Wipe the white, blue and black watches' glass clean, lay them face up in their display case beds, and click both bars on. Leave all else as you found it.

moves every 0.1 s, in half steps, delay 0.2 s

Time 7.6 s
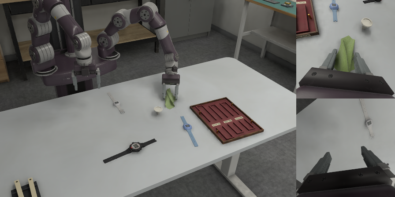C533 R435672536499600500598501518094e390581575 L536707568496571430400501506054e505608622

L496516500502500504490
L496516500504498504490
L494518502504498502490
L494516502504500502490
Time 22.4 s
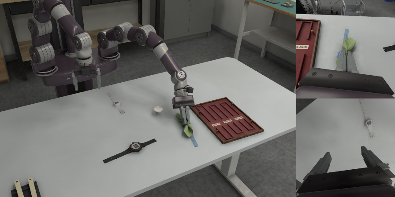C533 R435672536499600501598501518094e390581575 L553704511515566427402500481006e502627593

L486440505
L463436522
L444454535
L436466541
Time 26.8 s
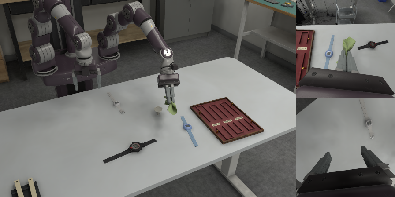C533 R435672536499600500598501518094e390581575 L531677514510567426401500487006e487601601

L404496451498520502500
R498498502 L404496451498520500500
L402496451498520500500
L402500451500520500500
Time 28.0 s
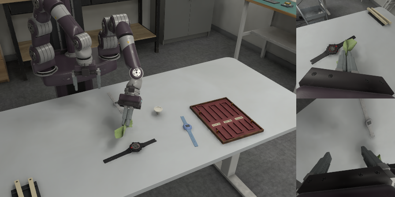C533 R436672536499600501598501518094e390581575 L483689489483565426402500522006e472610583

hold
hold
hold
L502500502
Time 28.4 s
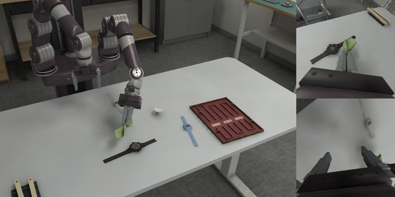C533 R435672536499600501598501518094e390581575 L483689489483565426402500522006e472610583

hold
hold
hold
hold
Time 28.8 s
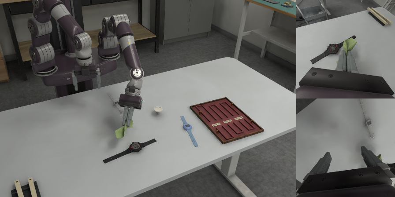C533 R435672536499600501598501518094e390581575 L483689489483565426402500522006e472610583

hold
hold
hold
hold
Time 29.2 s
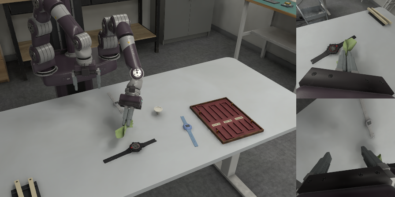C533 R435672536499600501598501518094e390581575 L483689489483565426402500522006e472610583

hold
hold
hold
hold
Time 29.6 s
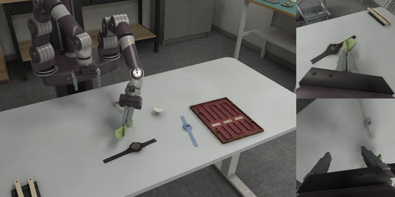C533 R435672536499600501598501518094e390581575 L483689489483565426402500522006e472610583

hold
hold
hold
hold
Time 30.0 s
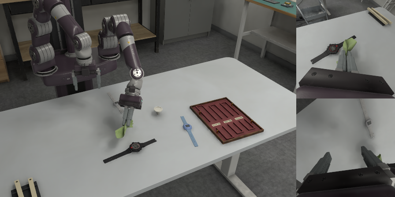C533 R435672536499600501598501518094e390581575 L483689489483565426402500522006e472610583

hold
hold
hold
hold
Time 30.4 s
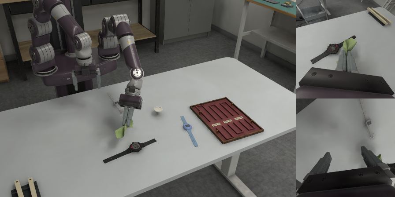C533 R435672536499600501598501518094e390581575 L483689489483565426402500522006e472610583

hold
hold
hold
hold
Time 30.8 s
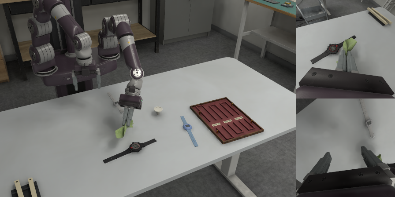C533 R435672536499600501598501518094e390581575 L483689489483565426402500522006e472610583

hold
hold
hold
hold
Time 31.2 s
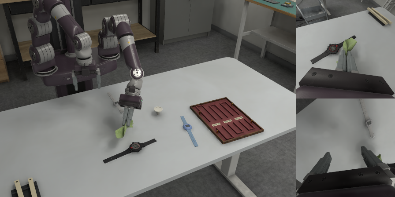C533 R435672536499600501598501518094e390581575 L483689489483565426402500522006e472610583

hold
hold
hold
hold
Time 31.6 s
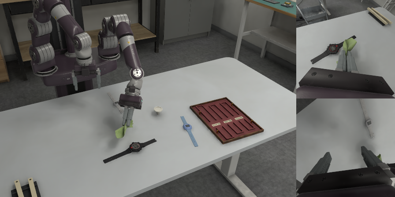C533 R435672536499600501598501518094e390581575 L483689489483565426402500522006e472610583

hold
hold
hold
L519512475
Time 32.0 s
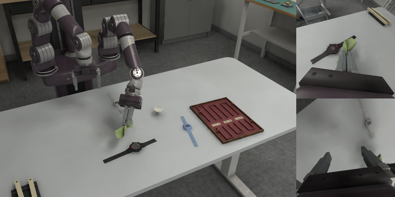C533 R435672536499600501598501518094e390581575 L483689489483565426402500522006e472610583

L539526448
L547534438500500498500
L547532440500498498500
L536532456
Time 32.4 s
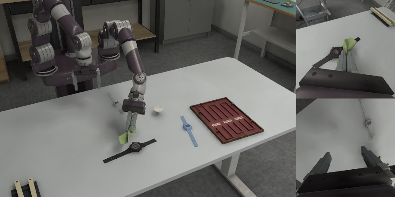C533 R435672536499600500598501518094e390581575 L490694480483566427402500522006e476621577

L524532471
L511530485
L502524494
L496512494
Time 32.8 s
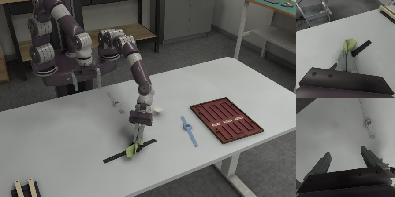C533 R435672536499600500598501518094e390581576 L495701473484566427402500521006e479633573

L490502491
L488502503
L493502516
L501502524
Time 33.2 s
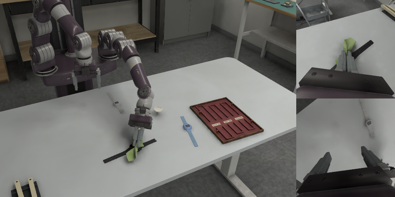C533 R435672536499600500598501518094e390581575 L495703471484566426402500521006e479637572

L507502520
L508502504
L505502488
L497502482
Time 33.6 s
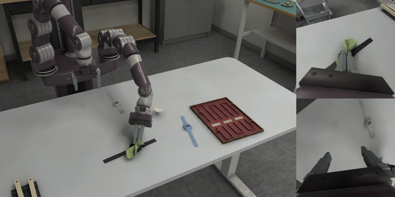C533 R435672536499600501598501518094e390581575 L495703474484565426402500521006e479633573

L489502485
L488502501
L491502516
L501502522
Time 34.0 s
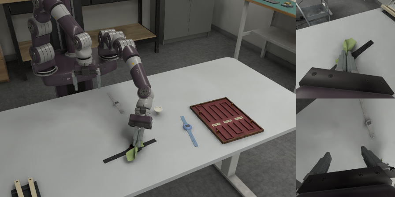C533 R435672536499600501598501518094e390581575 L495703471484566426402500521006e479637572

L507502520
L508502504
L505502490
L497502484
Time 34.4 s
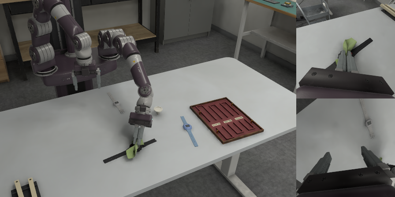C533 R435672536499600501598501518094e390581575 L495703474484565426402500521006e479634573

L487502485
L486502499
L489502517
L495502524
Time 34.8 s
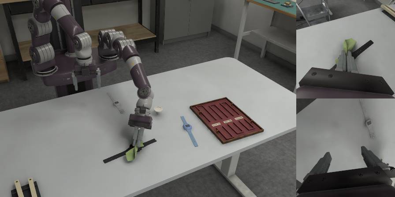C533 R435672536499600501598501518094e390581575 L494703471484566426402500521006e479637572

L503502522
L504502506
L499502490
L491502484
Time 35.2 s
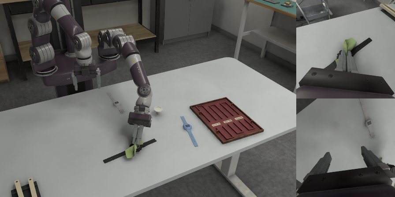C533 R435672536499600501598501518094e390581575 L494703475484565426402500521006e478633573

L485502485
L484502501
L489502517
L497502524
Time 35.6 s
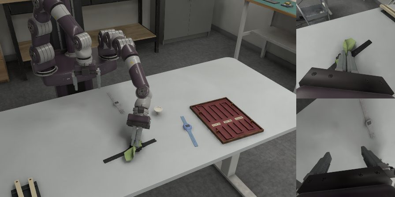C533 R435672536499600501598501518094e390581575 L493703471484566426402500521006e478636572

L505502520
L508502504
L505502488
L495502482
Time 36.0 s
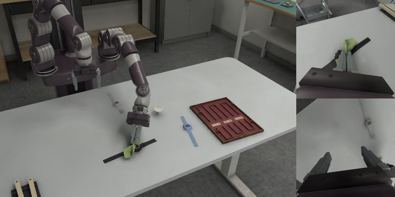C533 R435672536499600501598501518094e390581575 L493703475484565426402500521006e478632573

L487502485
L488502501
L493502518
L501502522
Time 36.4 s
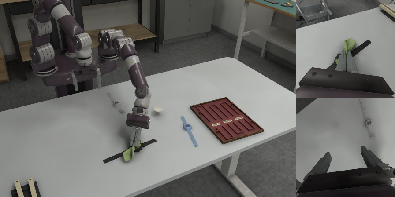C533 R435672536499600501598501518094e390581575 L492703472484566426402500521006e477635572

L509502520
L510502505
L505502488
L495502482
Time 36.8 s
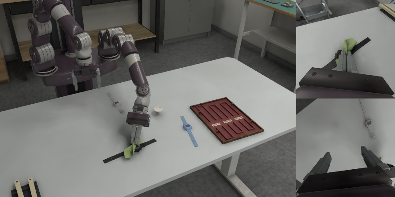C533 R435672536499600501598501518094e390581575 L493703475484565426402500521006e478632573

L487502485
L488502499
L493502516
L501502524
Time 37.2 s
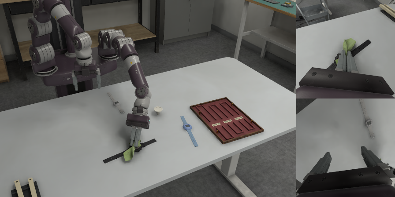C533 R435672536499600501598501518094e390581575 L492703472484566426402500521006e477635572

L507496524
L501460522
L489422525
L470412542
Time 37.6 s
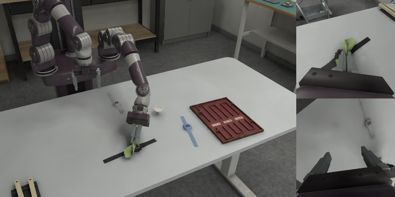C533 R435672536499600501598501518094e390581575 L492702476484566426402500521006e478631574

L457422560
L452430568
L457436564
L472460541
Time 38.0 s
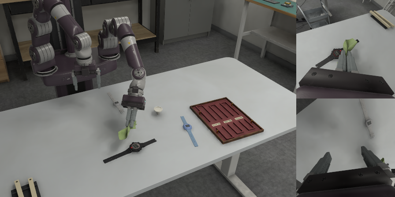C533 R435672536499600501598501518094e390581575 L486685486485565426402501521006e473613581

L487486515
hold
L498500502500502502500
hold
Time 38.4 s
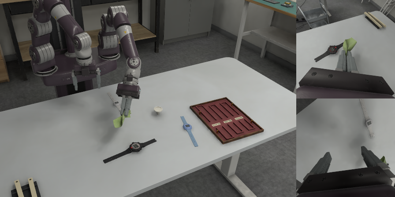C533 R435672536499600501598501518094e390581575 L481678492484566426402500521006e469602589

L500496502
hold
hold
L498498502
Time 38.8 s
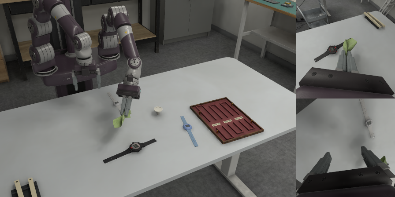C533 R435672536499600501598501518094e390581575 L481678493483565426402500521006e469602589

hold
hold
hold
hold
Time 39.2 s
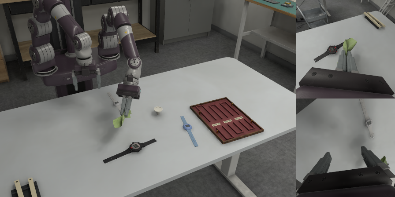C533 R435672536499600501598501518094e390581575 L481678493483565426402499522006e469602589

hold
hold
hold
hold
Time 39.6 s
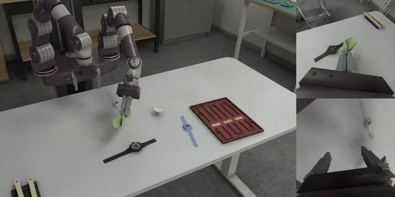C533 R435672536499600501598501518094e390581575 L481678493483565426402499522006e469602589

hold
hold
hold
hold
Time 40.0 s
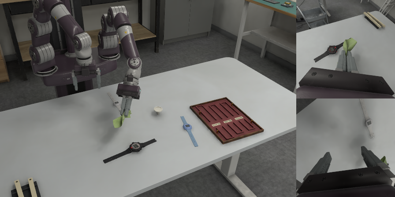C533 R435672536499600501598501518094e390581575 L481678493483565426402499522006e469602589

hold
hold
hold
hold
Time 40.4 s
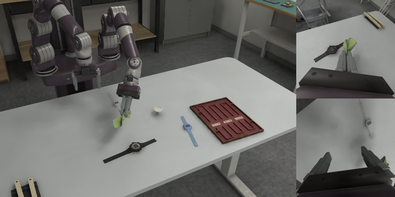C533 R435672536499600501598501518094e390581575 L481678493483565426402499522006e469602589

hold
hold
B500500501
B502499507
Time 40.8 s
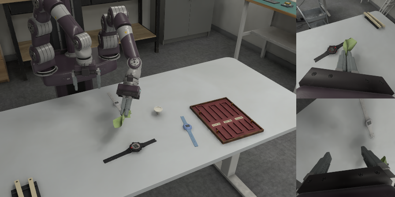C533 R435672536499600501598501518094e390581575 L481678493483565426402499522006e469602589

B505499520
B508498534
B511497547
B514496558
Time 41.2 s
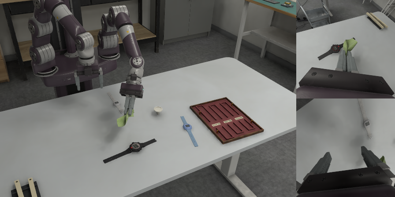C533 R440672536499600501597501523094e392581574 L487678495487565426402500517006e471602590

B515496565
B517496570
B517496572
B517496571
